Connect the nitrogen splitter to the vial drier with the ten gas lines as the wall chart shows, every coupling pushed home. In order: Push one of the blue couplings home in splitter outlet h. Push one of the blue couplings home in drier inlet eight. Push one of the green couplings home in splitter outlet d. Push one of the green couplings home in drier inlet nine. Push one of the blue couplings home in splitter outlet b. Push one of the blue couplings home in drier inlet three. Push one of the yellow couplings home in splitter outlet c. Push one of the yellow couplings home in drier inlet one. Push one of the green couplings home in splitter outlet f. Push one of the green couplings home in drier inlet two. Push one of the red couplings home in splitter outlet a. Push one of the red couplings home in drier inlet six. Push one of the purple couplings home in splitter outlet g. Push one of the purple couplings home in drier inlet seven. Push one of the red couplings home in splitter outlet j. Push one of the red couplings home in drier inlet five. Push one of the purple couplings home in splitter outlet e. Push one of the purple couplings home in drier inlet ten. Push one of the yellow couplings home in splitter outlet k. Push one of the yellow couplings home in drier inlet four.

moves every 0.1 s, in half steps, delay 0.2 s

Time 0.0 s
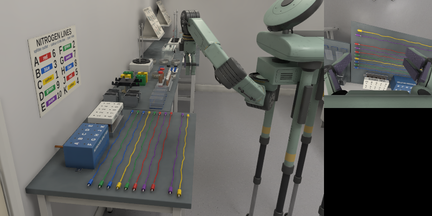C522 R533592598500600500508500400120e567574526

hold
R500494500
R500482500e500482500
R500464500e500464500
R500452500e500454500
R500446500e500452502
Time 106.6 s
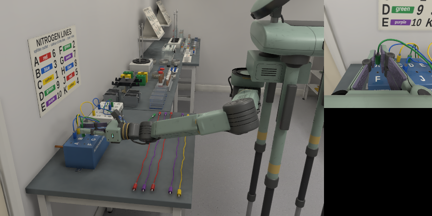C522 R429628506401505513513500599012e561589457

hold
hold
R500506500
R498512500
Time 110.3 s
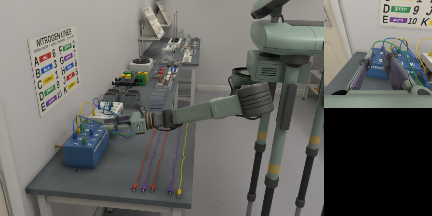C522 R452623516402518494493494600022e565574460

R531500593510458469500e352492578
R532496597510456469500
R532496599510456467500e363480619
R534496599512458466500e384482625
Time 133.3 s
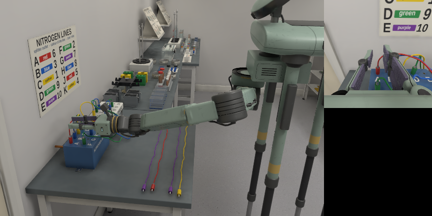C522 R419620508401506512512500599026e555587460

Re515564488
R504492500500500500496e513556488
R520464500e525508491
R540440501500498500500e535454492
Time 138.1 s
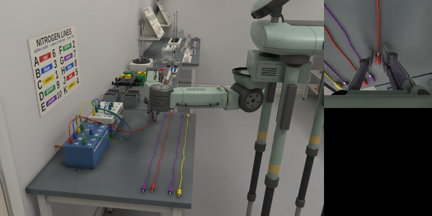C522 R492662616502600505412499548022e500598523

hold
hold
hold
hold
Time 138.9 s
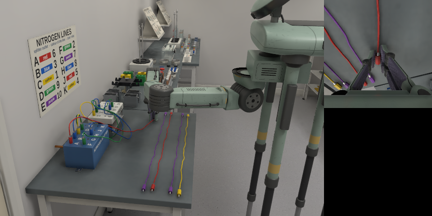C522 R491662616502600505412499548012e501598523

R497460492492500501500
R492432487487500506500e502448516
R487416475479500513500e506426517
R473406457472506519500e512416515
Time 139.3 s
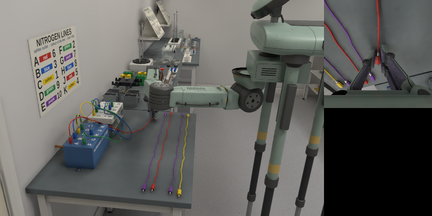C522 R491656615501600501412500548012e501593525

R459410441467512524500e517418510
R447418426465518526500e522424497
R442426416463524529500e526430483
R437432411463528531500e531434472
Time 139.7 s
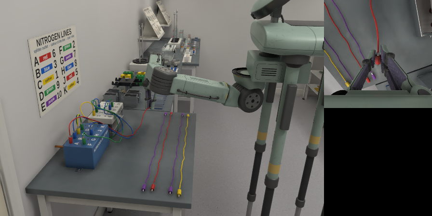C522 R484637605485597482415497553012e504576526

R435434411465528530500e534440464
R432432407463528531500e539444457
R435434411463528531500e534464452
R439442425468528532500e526486449
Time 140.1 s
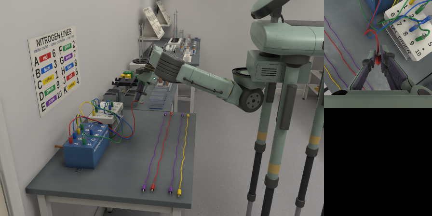C522 R470622586459584464429495570012e511563518

R440454441472532534500e520504445
R445472464478534535500e514516448
R449486482482536536500e510530448
R453496498486538538500e504550447
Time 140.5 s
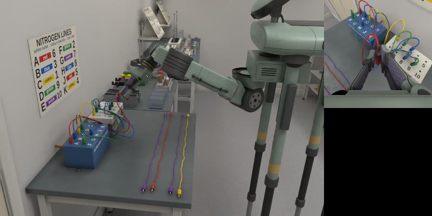C522 R457611572433562460447498585012e516562507

R454502505490540537500e503562445
R455502509490540537500e510548448
R457502507490540537500e520526451
R463506509490538535500
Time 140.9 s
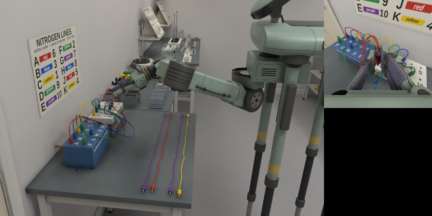C522 R447610571410538477473495596012e517573496

R464516506492536531500
R472532505493532525500
R482548504496526521500
R490562503499518512500
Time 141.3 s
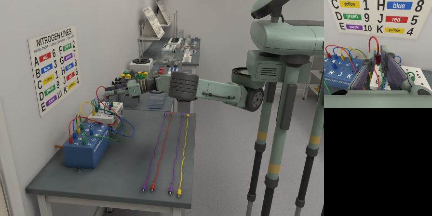C522 R439612573401514501500498600012e521578488

R496572500501510506500
R500560500500504502500
R500544500
R498524500500500500500
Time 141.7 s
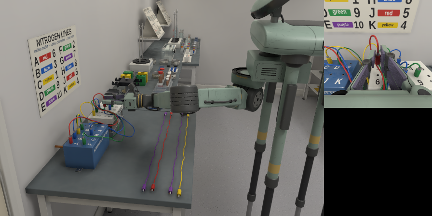C522 R437626573401506512512500599012e520589485

R500508500
hold
hold
R498508500
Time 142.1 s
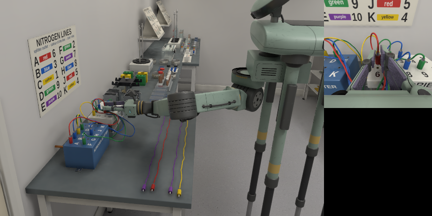C522 R437630573401505512512500599012e519591486

R498514500
R498518500
R500520500
R500524500
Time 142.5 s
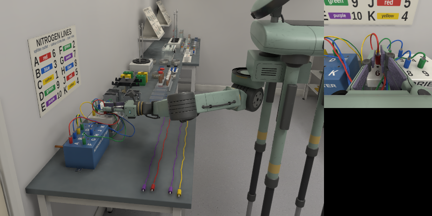C522 R437632573401505512512500599012e519593486

R500534500
R500544500
R498554500
R498554500
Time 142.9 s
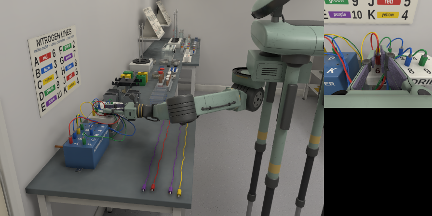C522 R437633573401502512512500599012e518596486

R498550500
R496530500e502486498
R498510500e502474502
R498504500
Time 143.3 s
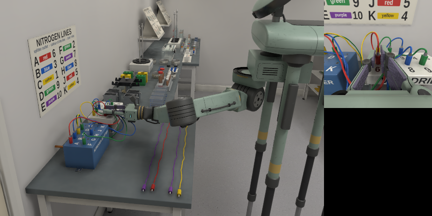C522 R437634573401500512512499599012e518596486

R500500500
R500500500
hold
hold
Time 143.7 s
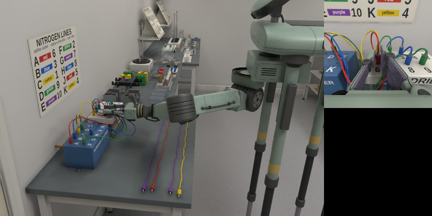C522 R437634573401505512512499599012e518593486

R500512500
R500524500
R500540500
R500554500
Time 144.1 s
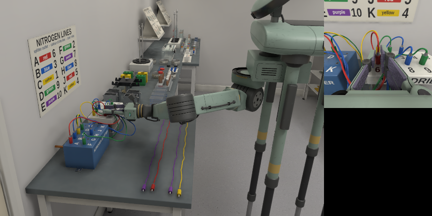C522 R437634573401503512512500599012e518595486

R498556500
R498552500
R496532500
R496512500
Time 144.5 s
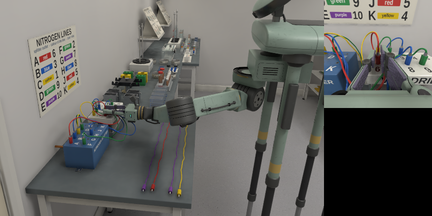C522 R437634573401499512512499599012e517597487

R498504500
R500500500
R500500500
hold
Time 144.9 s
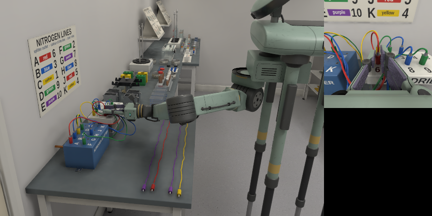C522 R437634573401505512512499599012e518594486

hold
R500494500
R500486500
R500478500
R502472500
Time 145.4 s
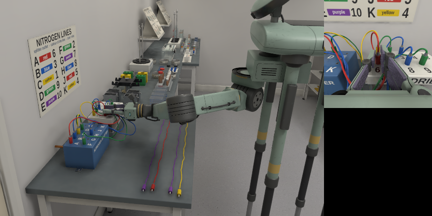C522 R437634573401506512512500599012e519593486

hold
R502488500
hold
hold
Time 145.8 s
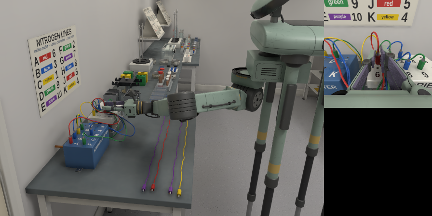C522 R437629573401505512512500599012e519591486

hold
hold
hold
hold
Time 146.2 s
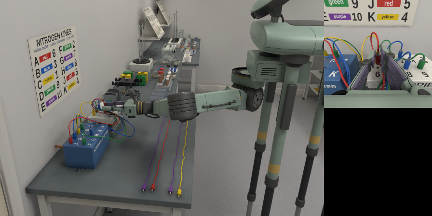C522 R437630573401505512512500599012e519591486

R502506502
R505512505
R508510513
R510504519
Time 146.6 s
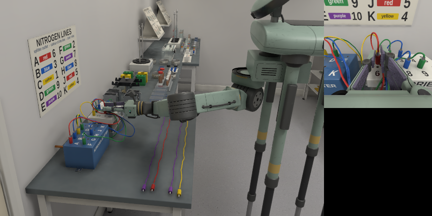C522 R437631574401505512512500599012e519592486

R512500519
R508500513
R498500498e500492502
R490500485
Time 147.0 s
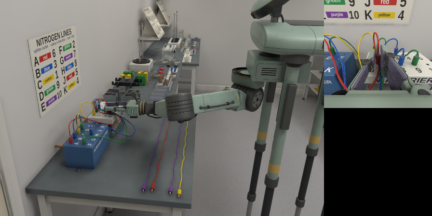C522 R440632577401505512512500599012e517593488

R487500479
R490500481
R493500489
R497500494
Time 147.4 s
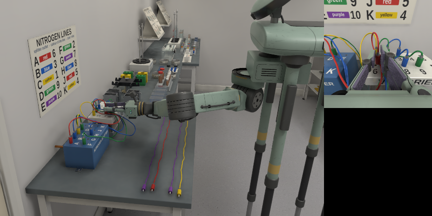C522 R437632574401505512512500599012e518592486

hold
hold
R504490502
R509482505
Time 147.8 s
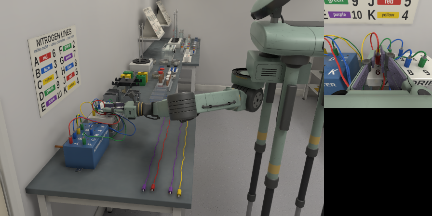C522 R437632573401505512512500599012e519592486

R513482510
R516488514
R516496518
R514502516
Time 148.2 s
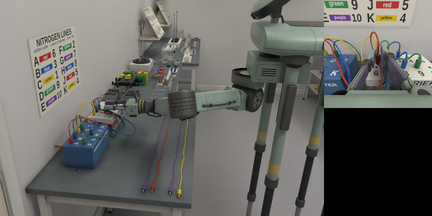C522 R440629575401505512512500599012e519590486

R507504511
hold
hold
hold
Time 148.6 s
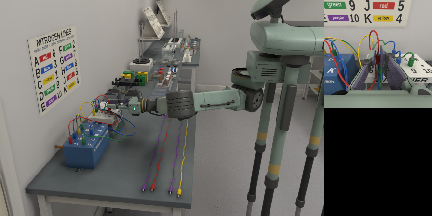C522 R442629578401505512512500599012e517591488

R498510498
R497518494
R497516488
R500508480
R499502474
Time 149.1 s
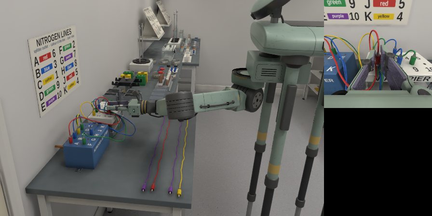C522 R441631576401505512512500599012e518592487

R501500472
R498500470
R498500470
R499500472
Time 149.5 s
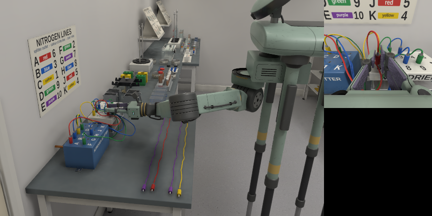C522 R441632571401505512512500599012e521591483

R500500480
R496500498
R494498517
R491500527
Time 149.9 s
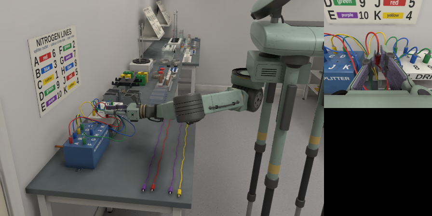C522 R440632567401505512512500599012e524591480

R489500525e479500523
R487500524
R488500518
R491500511
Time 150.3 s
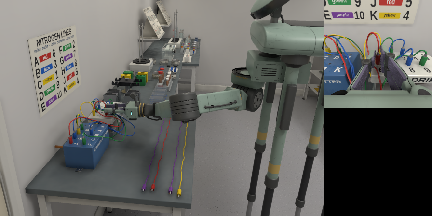C522 R438632572401505512512500599012e520591485

hold
hold
hold
R500508500
R500518500
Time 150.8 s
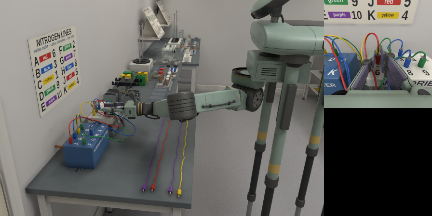C522 R437632574401505512512500599012e519591486

R500526500
R500534500
R500546500
R500554500
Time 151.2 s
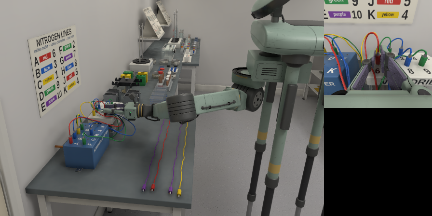C522 R437633573401502512512500599012e518594487

R498552500
R498546500
R498528500
R498508500
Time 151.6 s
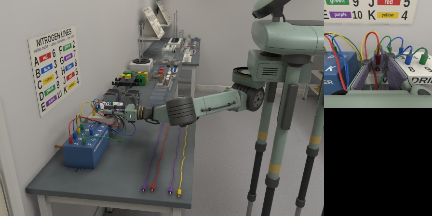C522 R437634573401500512512500599012e517597487

R500502500
R500498500
hold
hold
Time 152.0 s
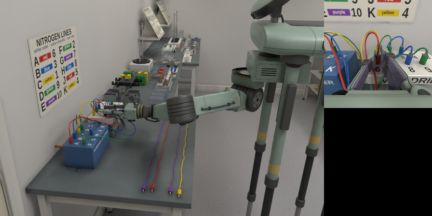C522 R437634573401505512512500599012e518594486

R502498500498500500510
hold
hold
hold
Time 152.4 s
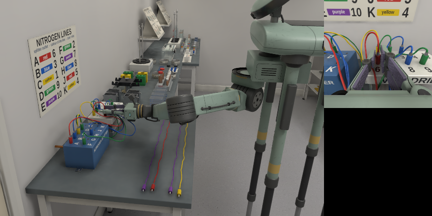C522 R437634574401505512512500599017e518594486

hold
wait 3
R516498498
R536494496e509488491
R554482494
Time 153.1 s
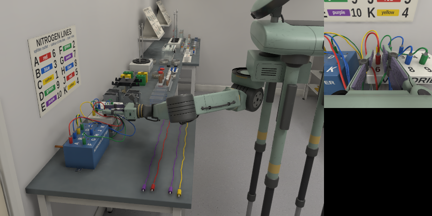C522 R437634573401505512512500599022e519594486

R563472490500502498500
R566464482500508496500
R565458470495516495500
R552466460493526491500e608432429
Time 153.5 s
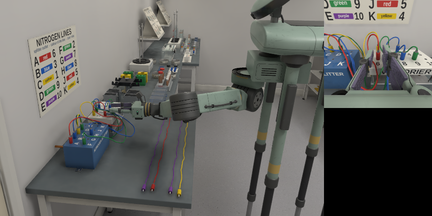C522 R449630572401506514514500599022e525588480

R538478449490534485500e641446417
R527488440488542483500e662452424
R522492435486548482500e663456444
R522496431484550482500e647468462
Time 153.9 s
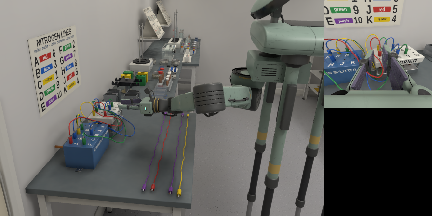C522 R459623562407515532533504594022e552575464

R522496431486550482500
R522496431485548480500
R521496427483548480500
R522496429486548482500
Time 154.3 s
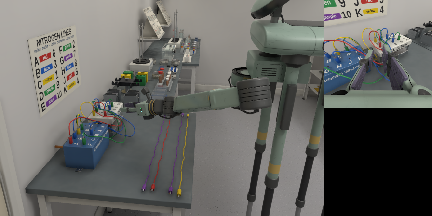C522 R464622548426531560565507576022e577572458

R521496427486548482500
R523498423481546480500
R524504418476540481500
R527510408466534484500
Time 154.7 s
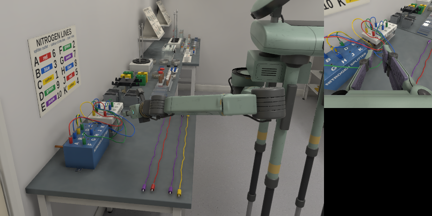C522 R469621533455547576587504549022e579576456

R528518402460530487500e485482508
R528522398454524489500e489490505
R526526396453520492500e492496503
R529528390448520490500e494500501
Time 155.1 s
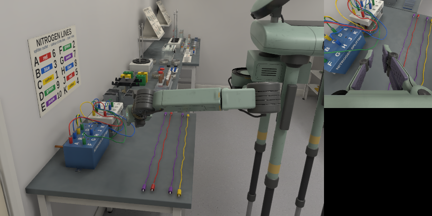C522 R475624514479569569597504526022e576573458

R529528390448520490500e494498501
R527526392448520490500e494502501
R528526394449520492500e496496502
R525534404453518494500e498506498
